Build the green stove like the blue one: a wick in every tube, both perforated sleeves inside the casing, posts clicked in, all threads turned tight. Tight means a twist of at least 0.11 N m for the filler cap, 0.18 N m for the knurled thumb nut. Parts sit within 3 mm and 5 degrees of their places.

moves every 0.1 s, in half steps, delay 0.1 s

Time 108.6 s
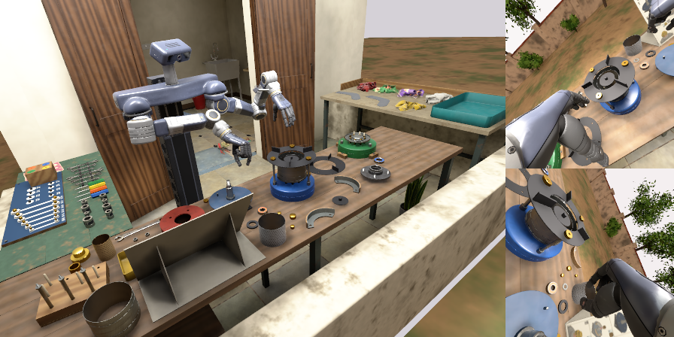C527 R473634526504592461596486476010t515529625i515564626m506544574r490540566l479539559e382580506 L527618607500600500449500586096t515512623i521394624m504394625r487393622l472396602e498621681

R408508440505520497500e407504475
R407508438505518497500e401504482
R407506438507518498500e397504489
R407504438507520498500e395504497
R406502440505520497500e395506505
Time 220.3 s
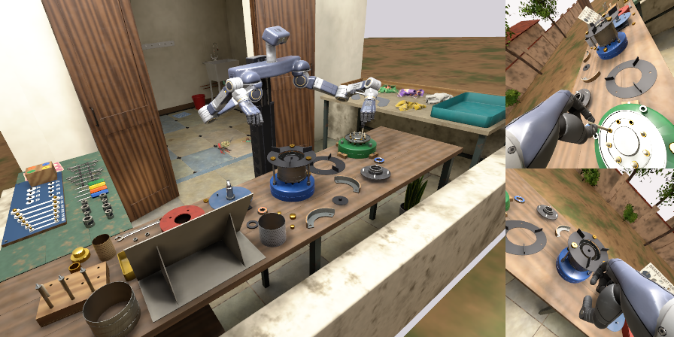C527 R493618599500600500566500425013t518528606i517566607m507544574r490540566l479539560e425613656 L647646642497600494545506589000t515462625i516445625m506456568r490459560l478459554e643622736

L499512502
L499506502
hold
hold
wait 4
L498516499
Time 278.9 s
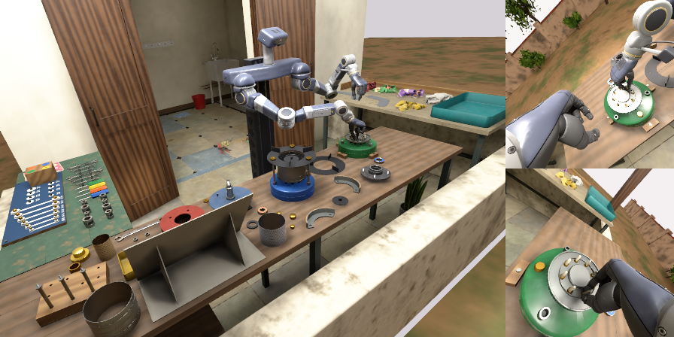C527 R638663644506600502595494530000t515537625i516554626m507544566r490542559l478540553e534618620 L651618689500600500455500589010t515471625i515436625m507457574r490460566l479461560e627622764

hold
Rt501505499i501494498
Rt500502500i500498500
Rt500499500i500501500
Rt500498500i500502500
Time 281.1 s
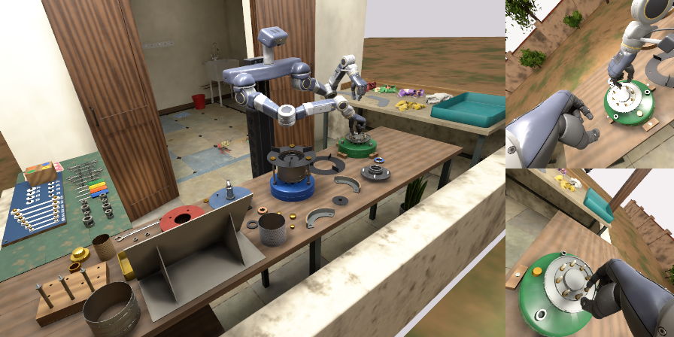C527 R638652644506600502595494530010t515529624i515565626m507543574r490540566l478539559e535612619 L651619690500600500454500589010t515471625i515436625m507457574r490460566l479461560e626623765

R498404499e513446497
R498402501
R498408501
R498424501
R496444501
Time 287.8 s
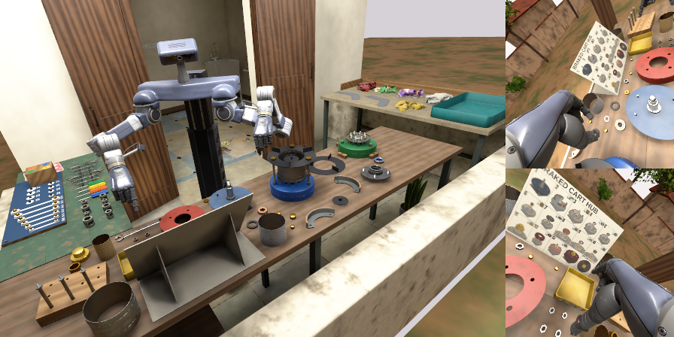C527 R370639473502600499543498410071t515488623i515604624m507543574r490540566l478539559e313608558 L498619527500600500521500598010t515471625i515436625m507457574r490460566l479461560e527623601

R409550476501524502500
R409556476501524502500
R414556475500524500500
R417552476500524500500e493514511
R430544481499520502500
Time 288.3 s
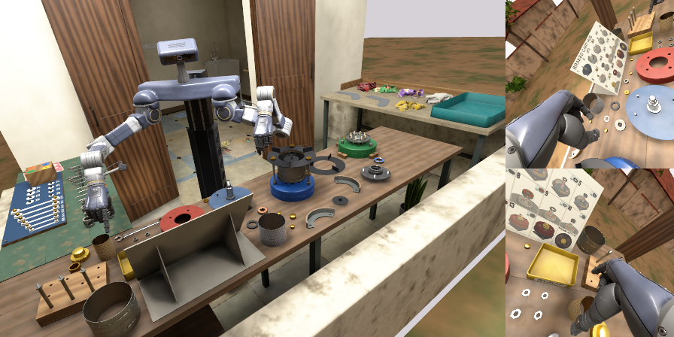C527 R347654466501600500521500402071t515488623i515604624m507543574r490540566l478539559e309614562 L498619527500600500521500598010t515471625i515436625m507457574r490460566l479461560e527623601

R445532488499514502500
R470518494500508500500
R490506499
hold
hold
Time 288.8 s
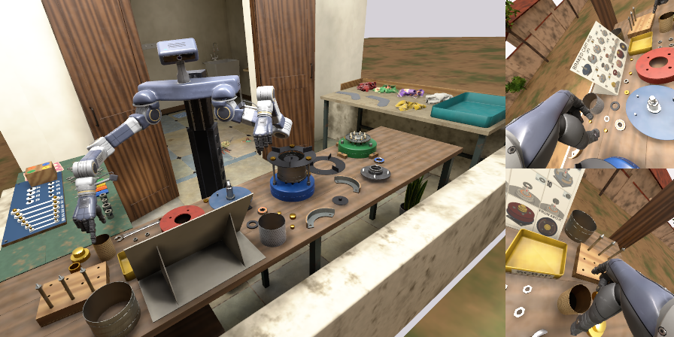C527 R339658463500600500514500401071t515488623i515604624m507543574r490540566l478539559e309615563 L498619527500600500521500598010t515471625i515436625m507457574r490460566l479461560e527623601

R499498502
hold
hold
hold
R501498502
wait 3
Rm500500501
Ri503502500m499501512
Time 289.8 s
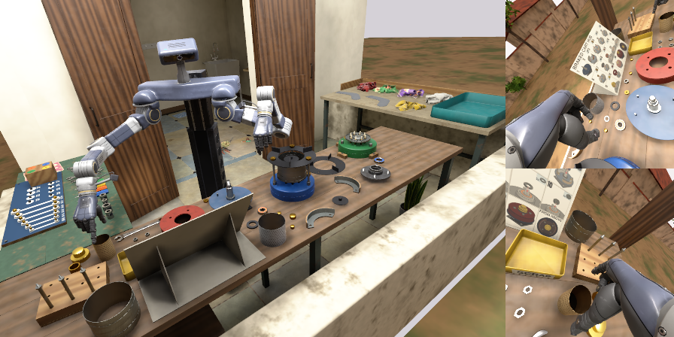C527 R340658463500600500514500401071t515488623i515604624m507543574r490540566l478539559e309615563 L498619527500600500521500598010t515471625i515436625m507457574r490460566l479461560e527623601

Ri506502500m498512533
Ri507501500m499540546
Ri505500500m501559535
Rm502544514
Rm501525501
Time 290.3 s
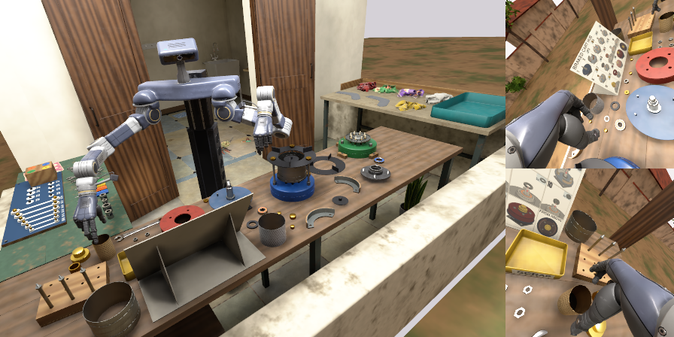C527 R340658463500600500514500401096t515488623i523605624m506597626r490540566l478539559e309615563 L498619527500600500521500598010t515471625i515436625m507457574r490460566l479461560e527623601

hold
hold
R494514500
R489530501
R487538501
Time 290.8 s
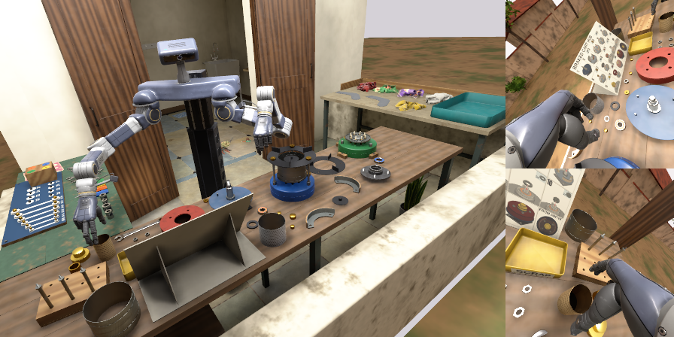C527 R339662463500600500514500401096t515488623i523605624m506606625r490540566l478539559e310617563 L498619527500600500521500598010t515471625i515436625m507457574r490460566l479461560e527623601

R489536501
R495532503
R499530504
R499530502
R499526502
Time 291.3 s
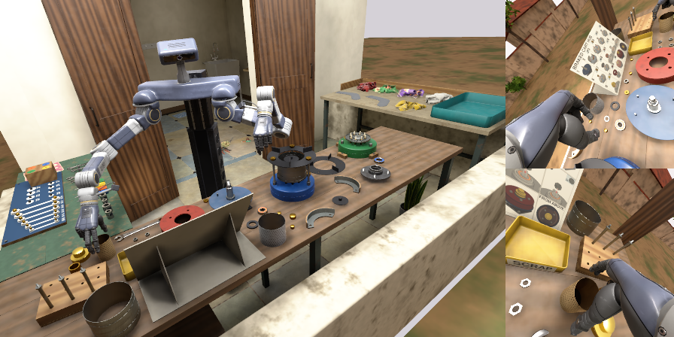C527 R337671463500600500514500401096t515488623i523605624m506606625r490540566l478539559e311621564 L498619527500600500521500598010t515471625i515436625m507457574r490460566l479461560e527623601

R499518502e502502499
hold
R498498501
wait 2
Rt500505501i500491501m500494500
hold
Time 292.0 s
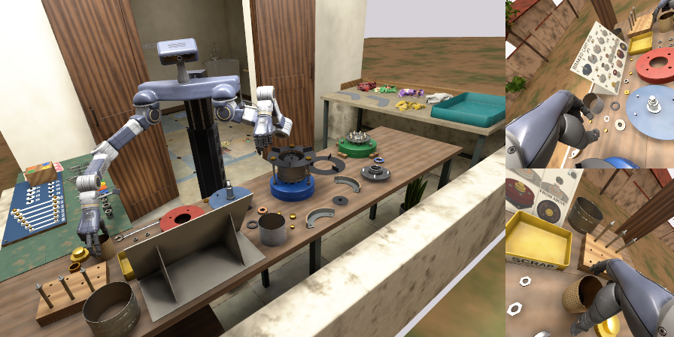C527 R337673463500600500514500401096t515488623i523605624m506606625r490540566l478539559e311621564 L498619527500600500521500598010t515471625i515436625m507457574r490460566l479461560e527623601

Rt500507501i500493501m500494500
Rt500507500i501494500m500494500
Rt500506500m500494500
Rt500505500i500495500m500494500
Rt500506500i500495500m500495500
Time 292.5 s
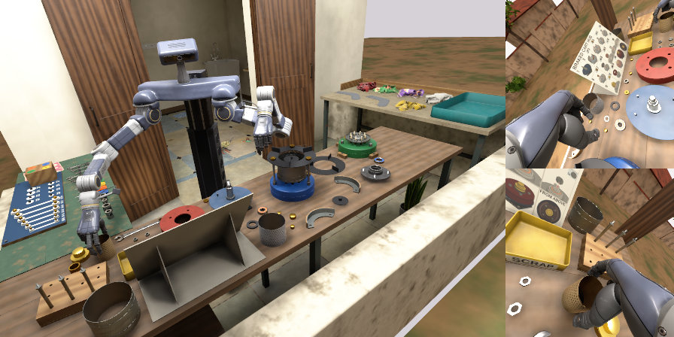C527 R337673463500600500514500401080t515499624i524592625m506595625r490540566l478539559e311621564 L498619527500600500521500598010t515471625i515436625m507457574r490460566l479461560e527623601

Rt500506500i500495500m500495500
Rt500506500i500495500m500495500
Rt500506500i500495500m500495500
Rt500505500i500495500m500495500
Rt500505500i500495500m500495500
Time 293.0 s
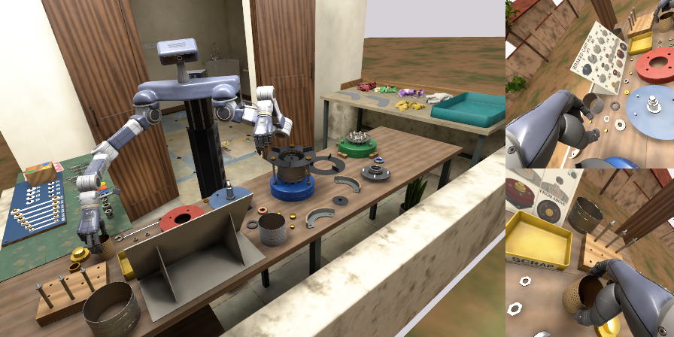C527 R337673463500600500514500401064t515507624i524584625m506587625r490540566l478539559e311621564 L498619527500600500521500598010t515471625i515436625m507457574r490460566l479461560e527623601

Rt499500500i499500500m500495500
Rm500495500
Rt500505500i500498500m500499500
Rt501512500i500495500m500498500r500500498l501500498
Rt501517499i500493499m500495499r500500497
Rt501516499i499492500m500494499l501500497
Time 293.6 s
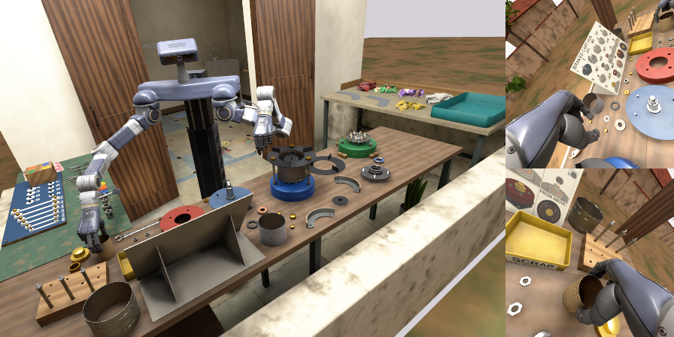C527 R337673463500600500514500401060t515509624i524583625m506583625r490540564l479539558e311621564 L498619527500600500521500598010t515471625i515436625m507457574r490460566l479461560e527623601

Rt501516499i499491500m500492499r500500497
Rr500500497l500500498
Rr500500497l500500498
Rm500493499r500500497l500500498
hold
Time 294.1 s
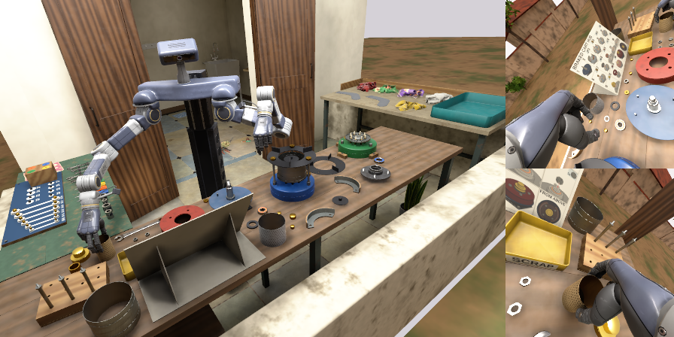C527 R337673463500600500514500401059t515509624i523582626m506583625r491540560l479540554e311621564 L498619527500600500521500598010t515471625i515436625m507457574r490460566l479461560e527623601

R499492504r500501497l500501498
R499478504 L499498502
R499466502
R499462502r499501499l500501499
R501448504
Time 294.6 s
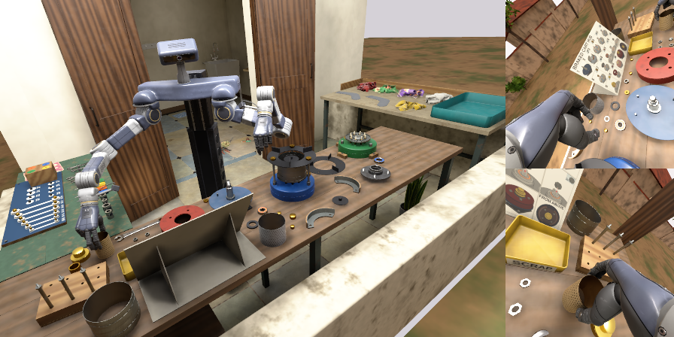C527 R337668463500600500514500401058t515509624i523582626m506583625r490541557l479541552e310619564 L498619527500600500521500598010t515471625i515436625m507457574r490460566l479461560e527623601

R502424509
R502406515r500501499l500501499e482454497
R505396520
R505392522
R506392522
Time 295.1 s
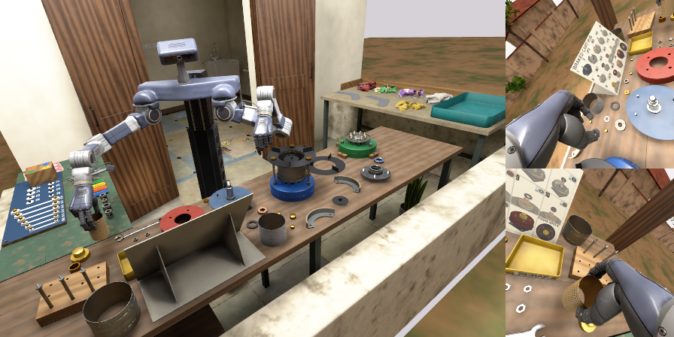C527 R338643467500600500514500401058t515509624i523582626m506583625r490543556l478542551e305609564 L498619527500600500521500598010t515471625i515436625m507457574r490460566l479461560e527623601

R509402536 L499498502
R516422556e475464516
R519432567
R519426567
R516424556
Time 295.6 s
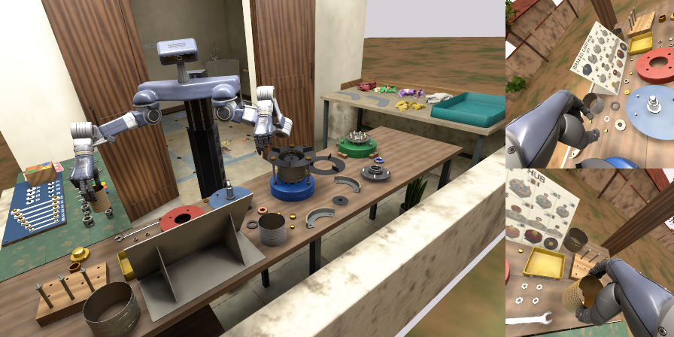C527 R343621480500600500514500401058t515509624i523582626m506583625r490543556l478542551e299599568 L498619527500600500521500598010t515471625i515436625m507457574r490460566l479461560e527623601

R510434540
R506454522
R502476509
R501492504
hold
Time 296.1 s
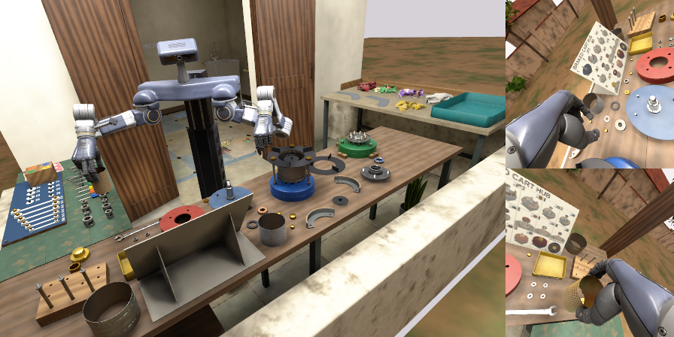C527 R344611486500600500514500401058t515509624i523582626m506583625r490543556l478542551e299595568 L498619527500600500521500598010t515471625i515436625m507457574r490460566l479461560e527623600

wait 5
L501498502
hold
hold
hold
B499502501
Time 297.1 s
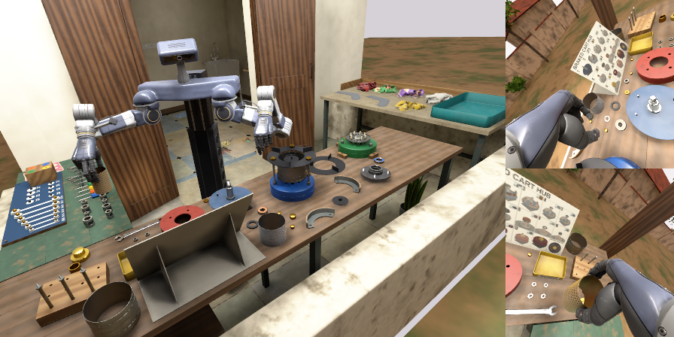C527 R344611486500600500514500401058t515509624i523582626m506583625r490543556l478542551e299595568 L498619527500600500521500598010t515471625i515436625m507457574r490460566l479461560e527623601

B497506504
B494512509
B491519514
R507496504499500502500 B488527519
L507502504 B484533524
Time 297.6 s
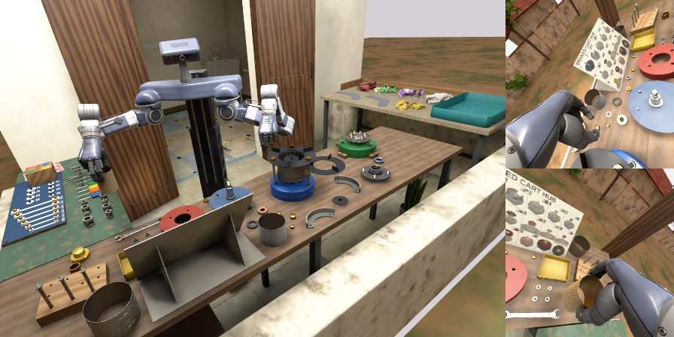C527 R355611486501600500517500402058t515509624i523582626m506583625r490543556l478542551e310595567 L507618532500600500518500598010t515471625i515436625m507457574r490460566l479461560e537623608

B481538528
B479543531
B477547535
B474551538
B472555541
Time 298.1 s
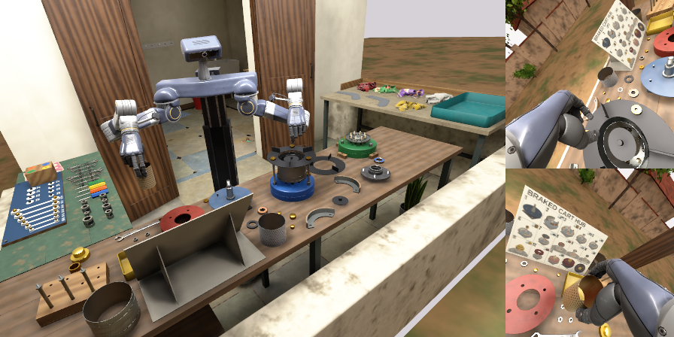C527 R397611490500600500529500404058t515509624i523582626m506583625r490543556l478542551e344595564 L543619553500600500507500600010t515471625i515436625m507457574r490460566l479461560e564623634

B470559543
B469561545
B468563546
B467564547
B467564548
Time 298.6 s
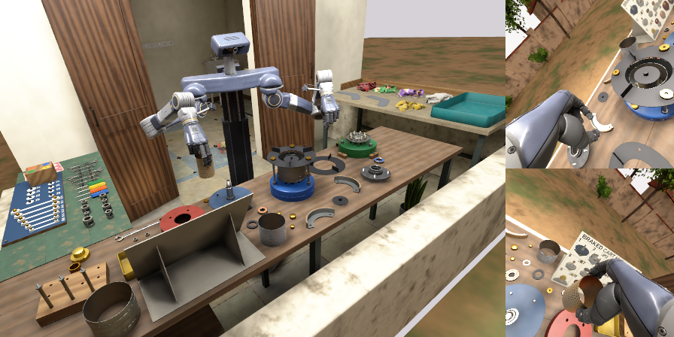C527 R456611504500600500544500410058t515509624i523582626m506583625r490543556l478542551e391595568 L589619591500600500490500599010t515471625i515436625m507457574r490460566l479461560e596623674

B467563547
B468562546
B469561545
B470559544
B472556541
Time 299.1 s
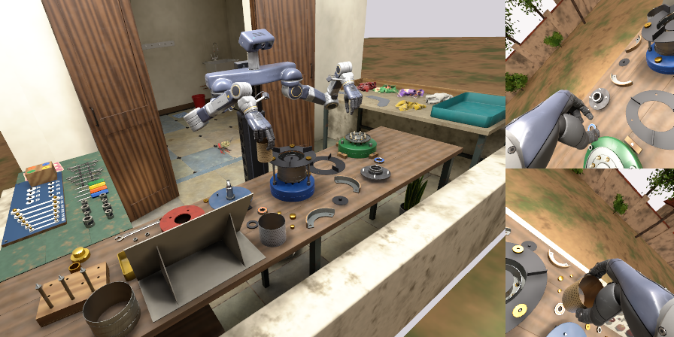C527 R513611528499600500559500420058t515509624i523582626m506583625r490543556l478542551e438595581 L629619638499600500473500596010t515471625i515436625m507457574r490460566l479461560e621623721

B474552538
B476548535
B478543532
B481538528
B484532524
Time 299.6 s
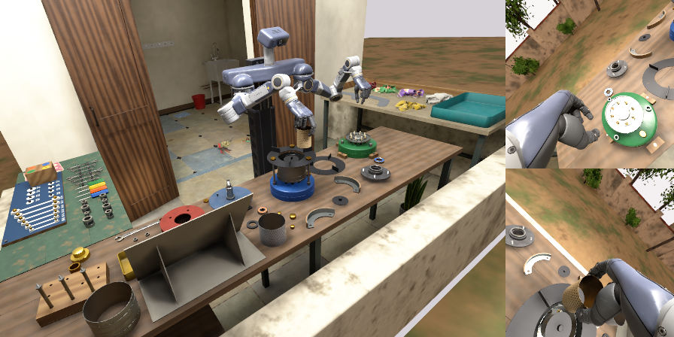C527 R554611554499600500570500428058t515509624i523582626m506583625r490543556l478542551e470595595 L654619678499600500460500592010t515471625i515436625m507457574r490460566l479461560e634623757

B488526519
B491520515
B494514510
B497507505
hold
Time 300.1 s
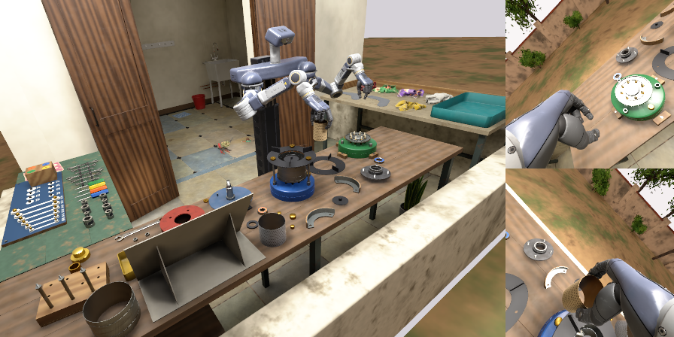C527 R570611567499600500574500433058t515509624i523582626m506583625r490543556l478542551e483595601 L663619697499600500454500589010t515471625i515436625m507457574r490460566l479461560e638623772

hold
hold
hold
hold
hold
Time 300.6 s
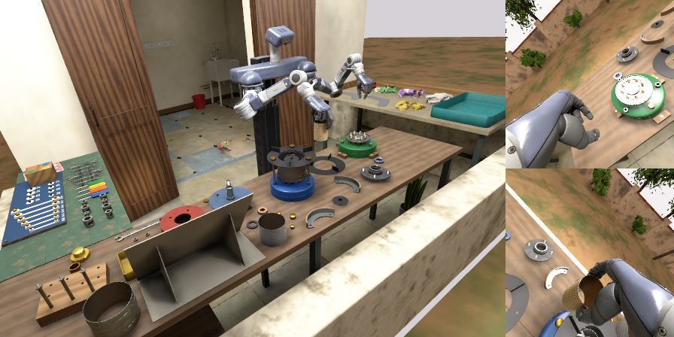C527 R570611567500600500574500433058t515509624i523582626m506583625r490543556l478542551e482595601 L662619696500600500454500589010t515471625i515436625m507457574r490460566l479461560e638623772

hold
hold
R517498523500502500500 L494498498
R540498550500504500500 L492496498501502498500
R560498572500504500500
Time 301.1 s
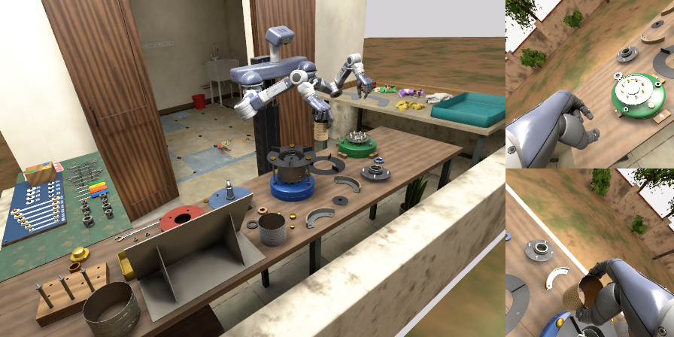C527 R573611570500600500573500432058t515509624i523582626m506583625r490543556l478542551e486594601 L662619696500600500455500589010t515471625i515436625m507457574r490460566l479461560e638623771

R568498580500506500500e554482498
R570498585500506500500e564478501
R570498585500506500500e569478504
R570498585501506498500
R571496583500506500500
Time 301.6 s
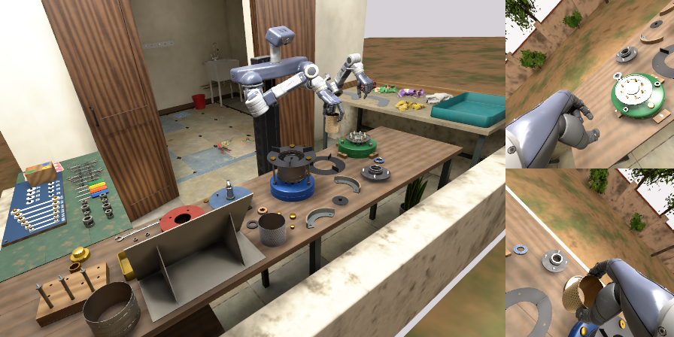C527 R592611592499600500570500428058t515509624i523582626m506583625r490543556l478542551e503589602 L662618696500600500455500589010t515471625i515436625m507457574r490460566l479461560e638623771

R571498583500506500500
R570498585500506500500e586480527
R569500585501506498500e584480533
R569502585501506498500e585488539
R567512582498506499500e583496545
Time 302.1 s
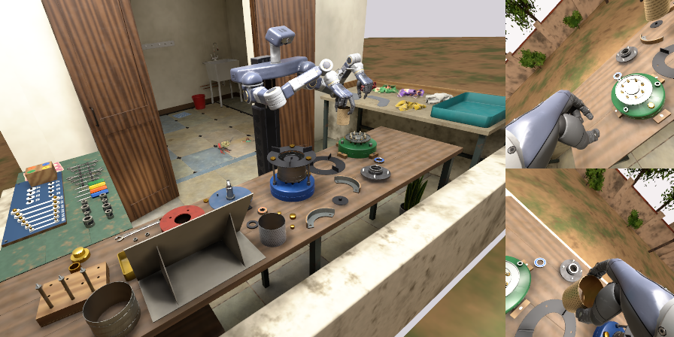C527 R612611615500600501565501424058t515509624i523582626m506583625r490543556l478542551e527585610 L662618696500600500455500589010t515471625i515436625m507457574r490460566l479461560e638623771

R568524580498506499500e582500551
R565540575501506498500e573510551
R560552572501506498500e569516553
R555562566501506498500
R551568565500506500500
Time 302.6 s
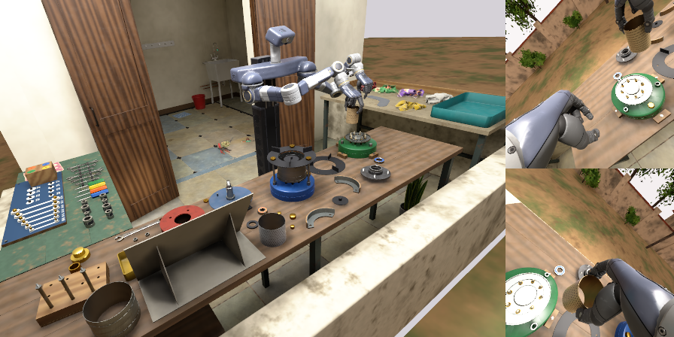C527 R630621636500600500561500420058t515509624i523582626m506583625r490543556l478542551e546588624 L662619696500600500455500589010t515471625i515436625m507457574r490460566l479461560e639623771

R549570563500506500500
R548568560501506498500
R540558550501506498500
R530542537
R515522521
